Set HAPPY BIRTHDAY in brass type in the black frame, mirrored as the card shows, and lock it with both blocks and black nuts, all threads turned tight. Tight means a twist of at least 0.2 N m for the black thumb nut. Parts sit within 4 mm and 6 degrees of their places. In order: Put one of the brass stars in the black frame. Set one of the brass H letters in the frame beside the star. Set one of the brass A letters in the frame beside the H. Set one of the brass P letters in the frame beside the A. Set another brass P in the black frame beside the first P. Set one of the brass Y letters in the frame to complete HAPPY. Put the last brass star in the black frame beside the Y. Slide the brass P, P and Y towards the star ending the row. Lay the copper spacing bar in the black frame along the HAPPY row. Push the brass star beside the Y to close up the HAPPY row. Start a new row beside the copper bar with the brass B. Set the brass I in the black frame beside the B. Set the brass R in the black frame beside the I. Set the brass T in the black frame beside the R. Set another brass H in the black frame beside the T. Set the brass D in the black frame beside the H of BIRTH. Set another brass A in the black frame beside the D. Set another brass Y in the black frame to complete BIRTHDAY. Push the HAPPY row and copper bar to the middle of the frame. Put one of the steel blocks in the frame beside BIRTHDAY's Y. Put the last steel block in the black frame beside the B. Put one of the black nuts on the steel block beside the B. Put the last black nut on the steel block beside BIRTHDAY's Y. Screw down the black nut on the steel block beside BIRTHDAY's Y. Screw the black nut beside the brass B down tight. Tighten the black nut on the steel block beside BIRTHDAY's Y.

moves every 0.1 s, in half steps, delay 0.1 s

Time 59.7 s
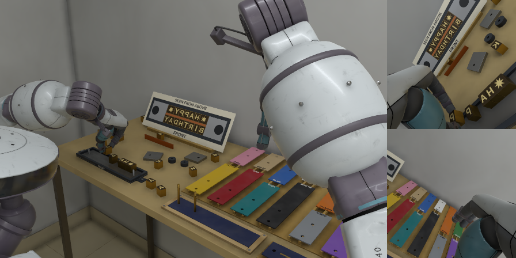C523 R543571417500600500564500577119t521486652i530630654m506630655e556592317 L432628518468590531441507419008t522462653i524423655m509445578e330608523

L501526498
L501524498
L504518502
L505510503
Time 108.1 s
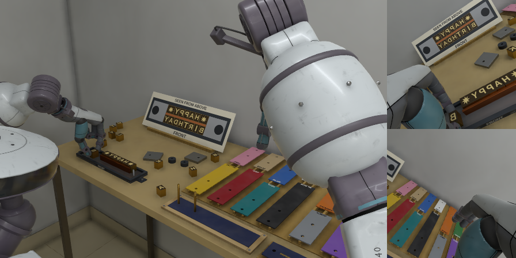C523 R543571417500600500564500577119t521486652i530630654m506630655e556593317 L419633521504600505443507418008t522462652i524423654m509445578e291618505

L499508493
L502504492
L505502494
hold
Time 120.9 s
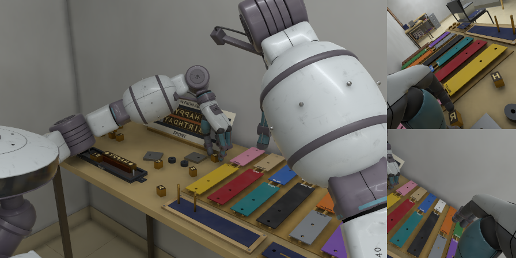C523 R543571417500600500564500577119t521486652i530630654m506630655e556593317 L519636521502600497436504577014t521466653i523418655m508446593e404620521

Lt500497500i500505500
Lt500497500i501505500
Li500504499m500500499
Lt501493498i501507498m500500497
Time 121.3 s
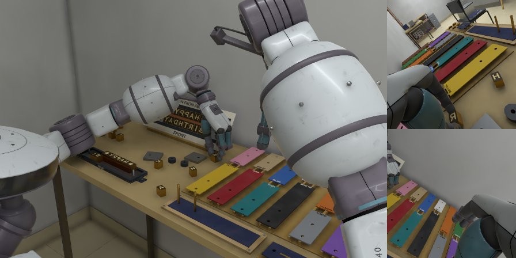C523 R543571417500600500564500577119t521486652i530630654m506630655e556593317 L519636521502600497436504577008t521463653i523422655m508446593e404620521

Lt501489497i501510497m500501496
L500492500m500500496
L500476500t501488497i502512497m500500496
L500458500m500500496
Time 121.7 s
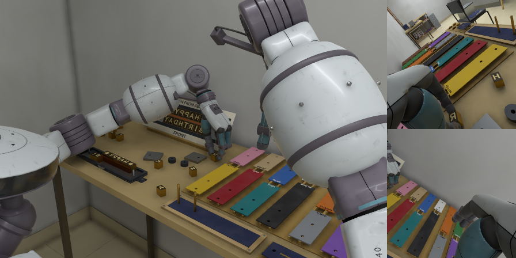C523 R543571417500600500564500577119t521486652i530630654m506630655e556593317 L520634521502600497436504577007t521461653i523422655m508446588e404619520

L498446499m500500496
L487436499500494500500e489462499
L465432499500482500500m500500496
L436430501500468500500
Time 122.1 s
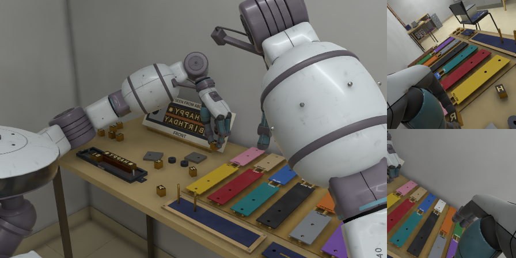C523 R543571416500600500564500577119t521486652i530630654m506630655e556593317 L516621521502600497432503573007t521461653i524423655m508446583e401612521

L410434500500456500500m500500496
L394436499501448498500
L391440498500444500500m500499498e358476516
L391442498498444499500e365468506
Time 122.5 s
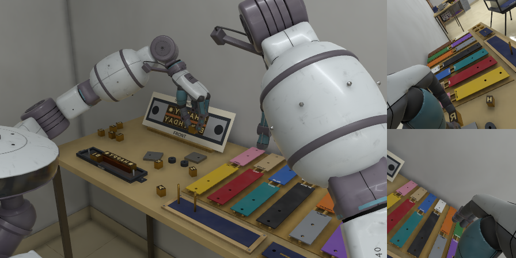C523 R543571417500600500564500577119t521486652i530630654m506630655e556593317 L495607522503600499410503543007t521461653i524423655m508446579e374608526

L391442498498446499500e369470496
L391444498498446499500
L393444499498446499500
L393442499497446501500
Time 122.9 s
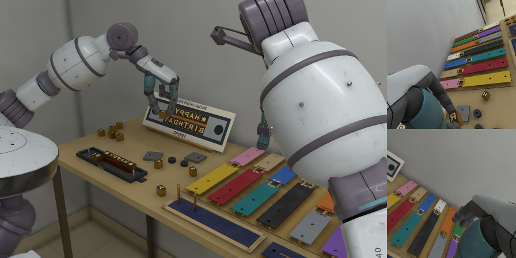C523 R543571417500600500564500577119t521486652i530630654m506630655e556593317 L472595522504600500400504503007t521461653i524423655m508445579e348602525

L393442499499444502500e422490483
L391446498499444502500
L390454499499444502500e440496483
L385462500499442502500e440498481
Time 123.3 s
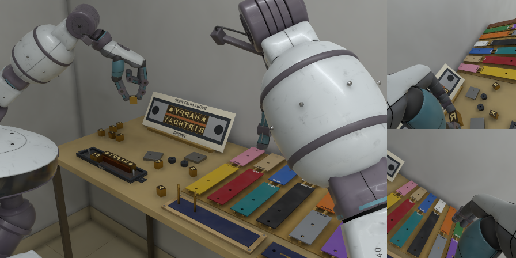C523 R543571417500600500564500577119t521486652i530630654m506630655e556593317 L448583522504600501408504462007t521461653i524423655m508445579e331600521

L384474499499440502500e434494476
L384490499501440503500e425498472
L384514497501442503500e424508469
L410550498498454504500e426522470
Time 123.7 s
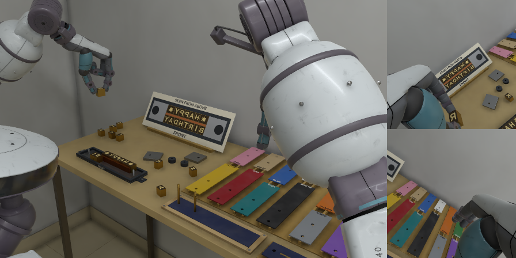C523 R543571416500600500564500577119t521486652i530630654m506630655e556593317 L422581523504600503434505425007t521461653i524423655m508445579e314601515

L455592501498476504500
L488620503498492504500
L499630502
L500624500e445542472
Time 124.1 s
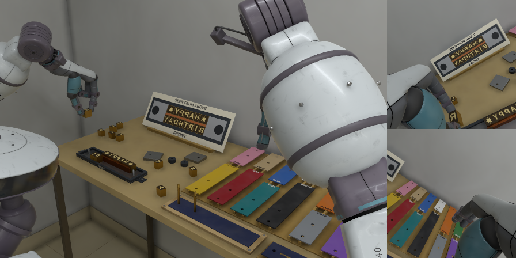C523 R543571417500600500564500577119t521486652i530630654m506630655e556593317 L416605523502600503443503418007t521461653i524423655m508445579e301611510

L498614499
L499594497
L501572498
L500546500
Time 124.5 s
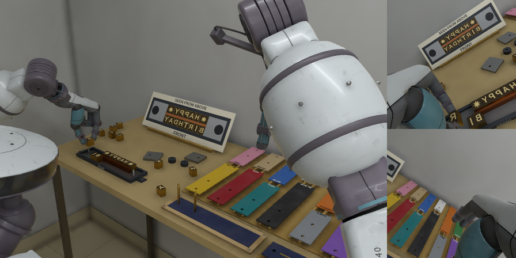C523 R543571417500600500564500577119t521486652i530630654m506630655e556593317 L416626523502600502442503418007t521461653i524423655m508445579e293617506

hold
L500502500
hold
hold
L502498501504498500500
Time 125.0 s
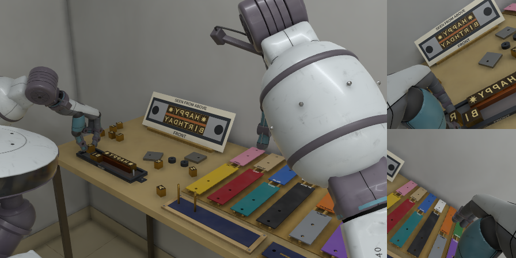C523 R543571417500600500564500577119t521486652i530630654m506630655e556593317 L416628523502600502442503418007t521461653i524423655m508445579e292618505

L503498504507496499500
L501508503504496500500t502489497i501511497m500499500
L499520502502498501500
L499526502
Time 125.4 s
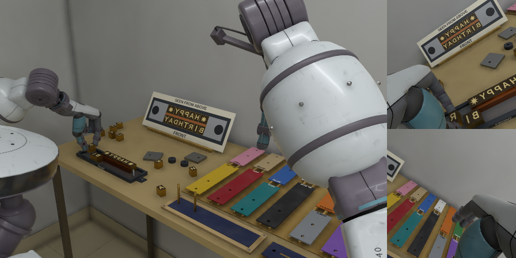C523 R543571417500600500564500577119t521486652i530630654m506630655e556593317 L416629523502600506444506417007t522461653i523423655m508444579e292618505

L500524500
L500516496
L499510493
L502504492
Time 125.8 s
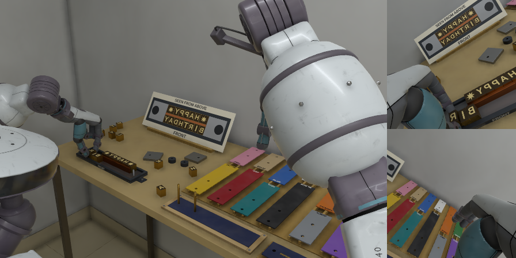C523 R543571417500600500564500577119t521486652i530630654m506630655e556593317 L416634523502600506444506417008t522461653i523423655m508444579e290619504

L507502490
L512500488
L515500487
L514500489
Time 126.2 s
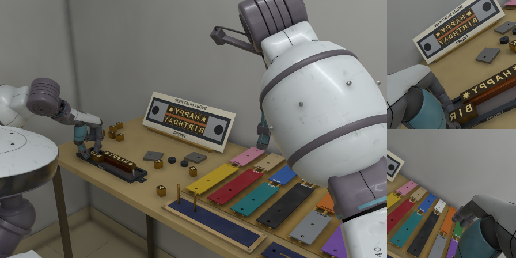C523 R543571417500600500564500577119t521486652i530630654m506630655e556593317 L418634521502600506444506417007t521461653i523422655m508444579e292619506

L510502493
L504502497
hold
hold
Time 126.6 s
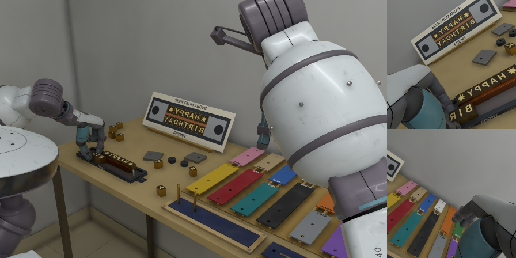C523 R543571417500600500564500577119t521486652i530630654m506630655e556593317 L420634520502600506444506417007t522461653i523422655m508444579e294619507

Lt501492498i501509497
L501502498501500503500t500497499i500503499
Lt500501500i500499500
L500500500501500503500
Lt500501500
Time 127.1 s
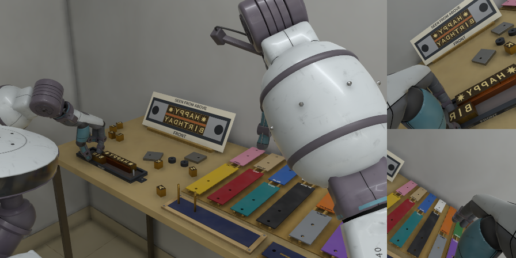C523 R543571417500600500564500577119t521486652i530630654m506630655e556593317 L420634520501600507444506417010t521462653i523420655m508444579e295619507

L500496500t500501500i500499500
L500486500t500503500i499497500
L500474500t500506500i499494499m500502503e507486503
L501464498m500501504
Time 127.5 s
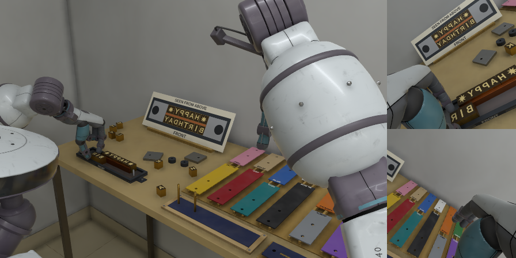C523 R543571417500600500564500577119t521486652i530630654m506630655e556593317 L419632520500600507444506417013t521464653i523418655m508444579e295618508

L501458503500498500500i500498500m500501509
L501460522499484497500m500501509
L500464547497466496500m500500507
L503476570498448495500m500500504
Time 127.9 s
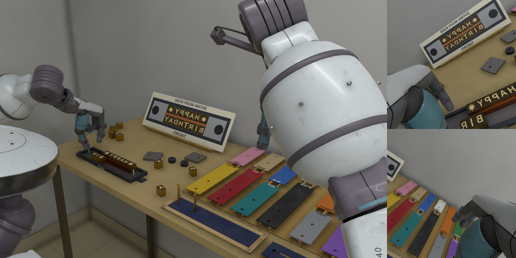C523 R543571417500600500564500577119t521486652i530630654m506630655e556592317 L420623524502600506455506411018t521469653i523415655m509446590e300615511

L502488585496436494500m500500503e550488530
L502498591497432492500m500500502e554486527
L502502589502430492500e555492528
L501504582503434493500m500499501e556492526
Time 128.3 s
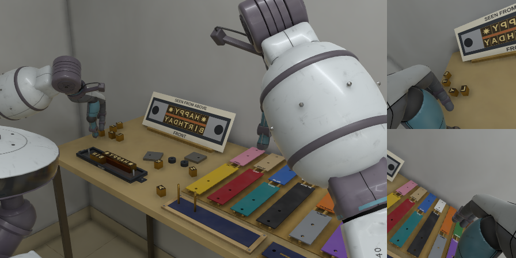C523 R543571417500600500564500577119t521486652i530630654m506630655e556593317 L421621541505600504496504400018t521469653i523415655m509446592e308613515

L502504576503440495500e546476519
Re501502498 L502506576503442495500e536450508
L502510580503438493500e534430503
L500516581506436492500e541428502
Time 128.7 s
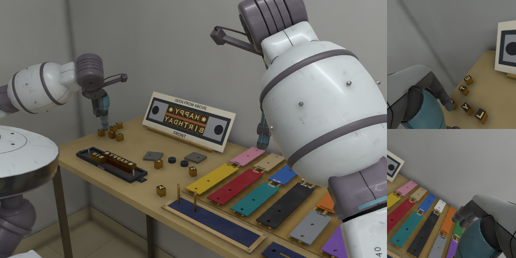C523 R543571417500600500564500577119t521486652i530630654m506630655e556592317 L422623560509599507546502411018t521469653i523415655m509446593e320604519

L499522579507438494500e545440503
L501526569507446494500e544458505
L501522554506460496500e538468504
L500514533505474498500e527482504
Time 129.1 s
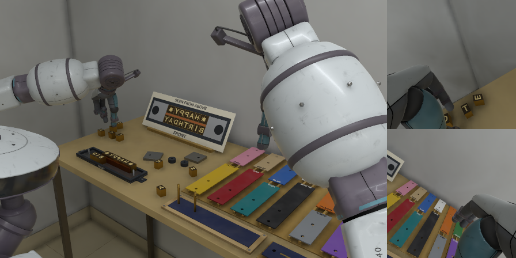C523 R543571417500600500564500577119t521486652i530630654m506630655e556593317 L423628575509599514577502436018t521469653i523415655m509446593e329594519

L500506515503488499500e513492501
Le504496500
hold
hold
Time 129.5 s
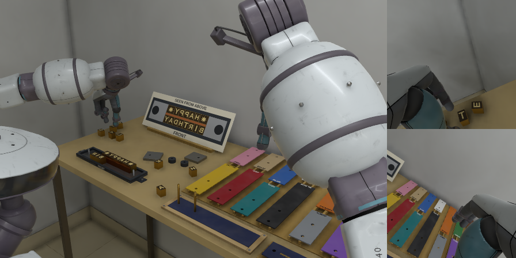C523 R543571417500600500564500577119t521486652i530630654m506630655e556593317 L423628577508598515580503440018t521469653i523415655m509446593e331592519

L499500517
L500506533501498498500
L502524525
L500538509
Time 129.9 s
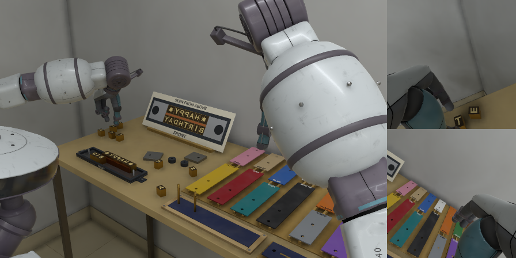C523 R543571417500600500564500577119t521486652i530630654m506630655e556593317 L423630581509598516581502441018t521469653i523415655m509446593e332594520

L499532502
L498518499
L501508498
hold
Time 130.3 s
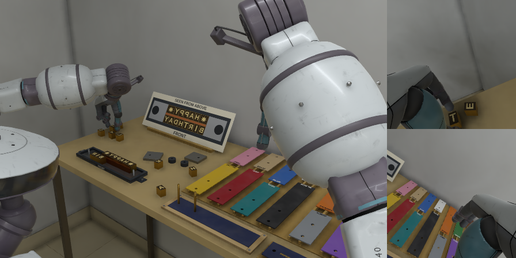C523 R543571417500600500564500577119t521486652i530630654m506630655e556593317 L423635581509598516580502441018t521469653i523415655m509446593e331596520

L500500500
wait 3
Lt500498501i500504500
Lt500494501i500506500
Lt500491500i500506500
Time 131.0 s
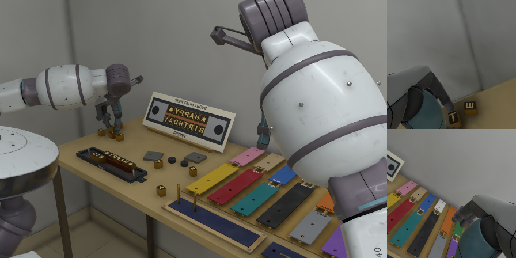C523 R543571417500600500564500577119t521486652i530630654m506630655e556593317 L423635581509598516580502441016t521468653i523417655m509446593e331596520

Lt500494500i501506500
Lt500499499i500502499
Lt501496498i501506498m500500498
Lt501490497i501509497m500501496
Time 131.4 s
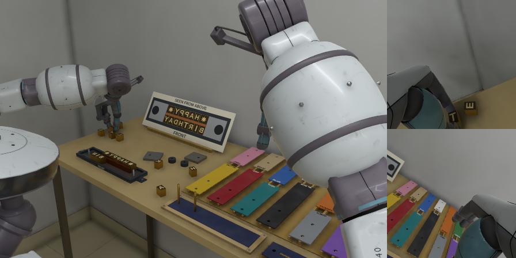C523 R543571417500600500564500577119t521486652i530630654m506630655e556593317 L423635581509598516580502441009t521463653i523421655m509445593e331596520

Lt501488497i501511497
L500492500m500500496
L500476500m500500496e502484496
L500458500m500500496
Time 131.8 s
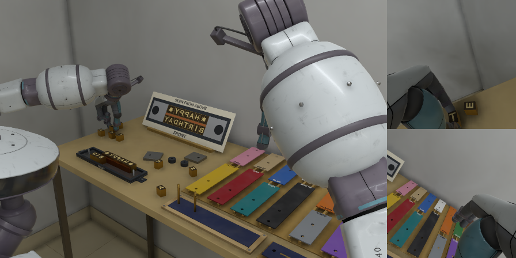C523 R543571417500600500564500577119t521486652i530630654m506630655e556593317 L423634581509598516580502441007t521462653i523423654m509446588e332595520

L501446498m500500496
L500446487500510500500
L497452463500530500500m500500496e463504489
L494464438500548500500e437534488
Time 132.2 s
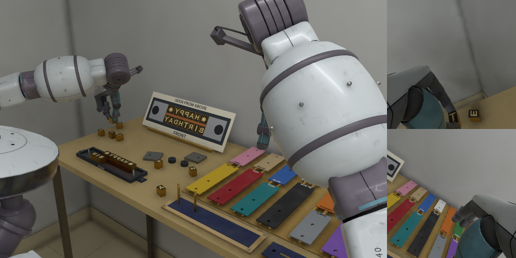C523 R543571417500600500564500577119t521486652i530630654m506630655e556593317 L423624579510598515577502436007t521462653i523423654m509446583e329592519

L490478418500564500500m500500497e424558487
L489490409500572500500m500499498e414564480
L488496406500574500500e415560474
L491498405498576499500e417560470
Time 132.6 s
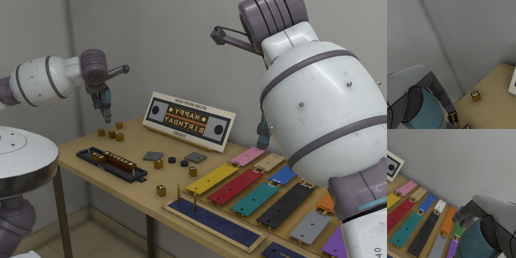C523 R543571417500600500564500577119t521486652i530630654m506630655e556593317 L420619561515598510539504408007t521462653i523423654m509445580e312605515

L491500405496576498500e422546464
L491502405496576498500e420538458
L491500405497576496500e427536457
L491508410497572496500
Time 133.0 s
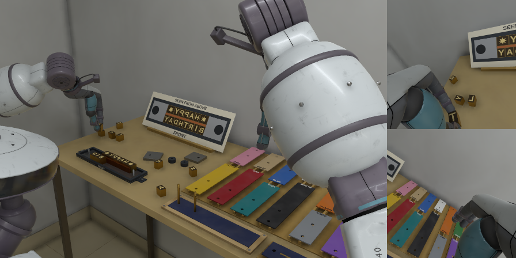C523 R543571417500600500564500577119t521486652i530630654m506630655e556593317 L418619541517598501484504401007t521462653i523423654m509445580e295614507

L492520417496566498500
L496530438496552498500
L498540466496528498500
L500536487496512498500
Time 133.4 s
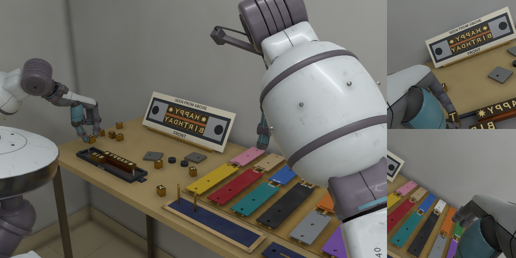C523 R543571416500600500564500577119t521486652i530630654m506630655e556593317 L416624525516598493444503417007t521462653i523423654m509445579e285618500

L502518496
hold
hold
L497500501499496497500
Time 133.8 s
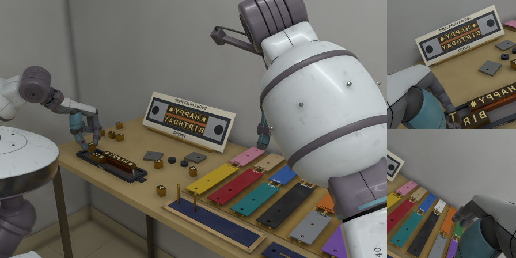C523 R543571417500600500564500577119t521486652i530630654m506630655e556593317 L416627524516598492442503419007t521462653i523423654m509445580e284619499

L497504501499494497500
L498512499499496497500
L498520499
L500526500
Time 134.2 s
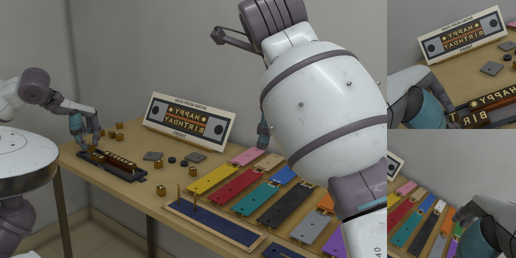C523 R543571417500600500564500577119t521486652i530630654m506630655e556593317 L416629524518598491444503417007t521462653i523423654m509445580e283619498

L500526500
L499518497
L499508493
L502504490
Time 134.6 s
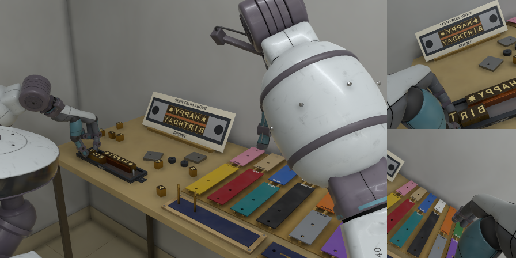C523 R543571417500600500564500577119t521486652i530630654m506630655e556593317 L416634524518598491444503417007t521462653i523423654m509445580e281620497

L507502490t502489497m500499499
L515500487
L518500484
L514500489
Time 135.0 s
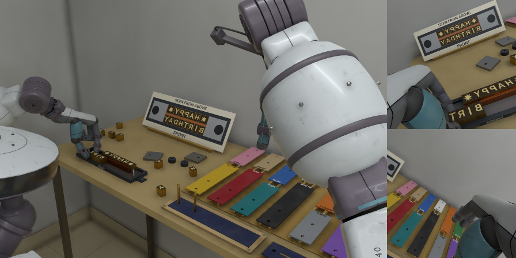C523 R543571417500600500564500577119t521486652i530630654m506630655e556593317 L418634521518598491444503417008t521461653i523422655m509444579e283620499

L507502494
L504502497
L501500498
hold
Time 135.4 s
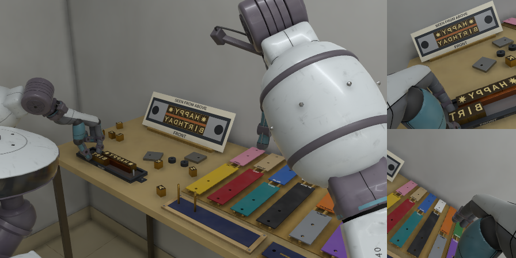C523 R543571417500600500564500577119t521486652i530630654m506630655e556593317 L419634520518598491444503417008t521461653i523422655m509444579e284620499

hold
L500500500502500501500t501495499i501505499
L500500500501500503500t501500500i500501500
L501500498501500503500t500501500i500499500
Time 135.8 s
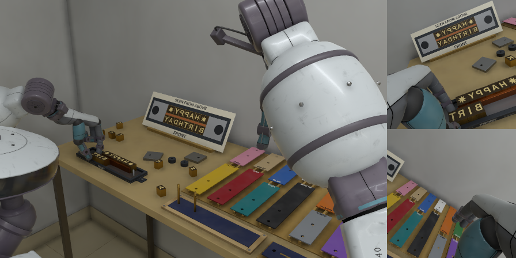C523 R543571417500600500564500577119t521486652i530630654m506630655e556593317 L419634520517598492444503417009t521462653i523421655m509444579e285620500

L500500500501500503500
L500500500t500501500i500499500
L500496500t500501500
L500486500t500505500i499496500
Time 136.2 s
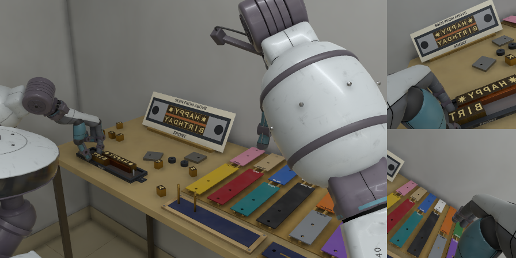C523 R543571417500600500564500577119t521486652i530630654m506630655e556593317 L419634520516598492444503417011t521463653i523420655m509444579e285620500

L500474500t500504500
L500464500t500503500m500501503
L504460500500504500500t500502500m500502508
L524460496502516501500i500499500m500502509e525484523
